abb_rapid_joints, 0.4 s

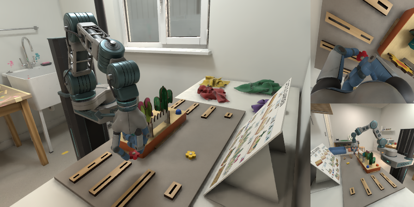R joints 65 -53 26 96 0 57 -88, 533 -236 89, 1 0 -100, 24 97 0, 30, tips 0 -26 158, -23 0 96, 0 23 158, 17 0 125. Torso joints 545. Base. Camera 936 -580 477, -60 70 -39, 77 63 -6
MoveAbsJ [64.5,-52.6,26.4,96.5,0.3,56.8,-88.4], vmax, fine, tool0;
g_MoveTo 30.2;
Set_thumb [0.0,-26.2,157.8];
Set_index [-22.5,0.0,95.8];
Set_middle [0.0,23.0,158.4];
Set_ring [16.5,0.0,125.4];
Set_torso [545.5];
Set_base [0.0,0.0,0.0];

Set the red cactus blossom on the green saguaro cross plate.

MoveAbsJ [61.0,-54.0,15.8,99.9,0.7,64.3,-67.5], vmax, fine, tool0;
g_MoveTo 15.2;
Set_thumb [0.0,-21.1,155.9];
Set_index [-23.3,0.0,98.7];
Set_middle [0.0,14.6,154.8];
Set_ring [19.9,0.0,121.0];
